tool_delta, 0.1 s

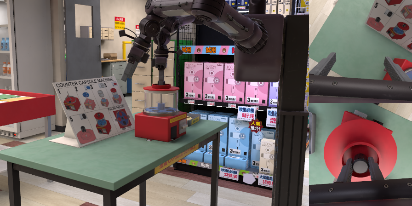R 33 168 1604, 0 100 0, -9 0 -100, 33. L -106 116 1347, -42 91 5, 10 0 99, 106. Base. Camera 420, 0 16 99, 100 -1 0

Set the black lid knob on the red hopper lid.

R501501501500500500515 L500500500 B500500500
